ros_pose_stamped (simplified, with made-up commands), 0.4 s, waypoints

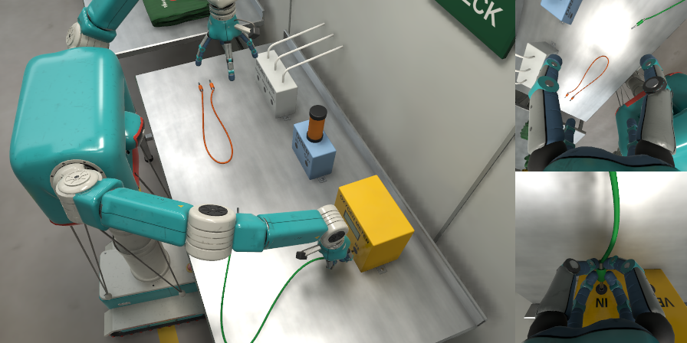R 624 -414 56, 23 3 -97, 59 79 16, 15, tips 0 -13 123, 13 0 123, 0 16 123, -15 0 123. L 419 16 425, 0 0 -100, 0 -100 0, 126, tips 0 73 123, 73 0 123, 0 -73 123, -73 0 123. Base. Camera 327 -851 1107, 11 58 -80, 98 -20 -1
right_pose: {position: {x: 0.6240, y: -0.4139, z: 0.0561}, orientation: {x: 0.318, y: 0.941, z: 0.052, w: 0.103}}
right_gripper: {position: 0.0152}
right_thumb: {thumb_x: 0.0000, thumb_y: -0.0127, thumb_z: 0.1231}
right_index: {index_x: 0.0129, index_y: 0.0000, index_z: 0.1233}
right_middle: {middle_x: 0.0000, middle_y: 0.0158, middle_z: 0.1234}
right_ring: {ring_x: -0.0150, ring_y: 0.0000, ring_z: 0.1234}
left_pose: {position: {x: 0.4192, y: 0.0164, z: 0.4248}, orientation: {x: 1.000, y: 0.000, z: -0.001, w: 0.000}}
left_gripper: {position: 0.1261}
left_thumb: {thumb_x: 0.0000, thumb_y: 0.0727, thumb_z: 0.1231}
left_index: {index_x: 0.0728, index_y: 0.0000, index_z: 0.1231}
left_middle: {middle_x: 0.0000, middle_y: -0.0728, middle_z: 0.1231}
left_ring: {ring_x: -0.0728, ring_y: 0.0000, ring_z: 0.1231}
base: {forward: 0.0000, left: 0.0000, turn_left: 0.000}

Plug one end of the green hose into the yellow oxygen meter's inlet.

right_pose: {position: {x: 0.6343, y: -0.4127, z: 0.0557}, orientation: {x: 0.318, y: 0.941, z: 0.051, w: 0.103}}
right_gripper: {position: 0.0005}
right_thumb: {thumb_x: 0.0000, thumb_y: -0.0064, thumb_z: 0.1201}
right_index: {index_x: 0.0037, index_y: 0.0000, index_z: 0.1191}
right_middle: {middle_x: 0.0000, middle_y: 0.0058, middle_z: 0.1193}
right_ring: {ring_x: -0.0049, ring_y: 0.0000, ring_z: 0.1192}
base: {forward: 0.0000, left: 0.0000, turn_left: -0.001}
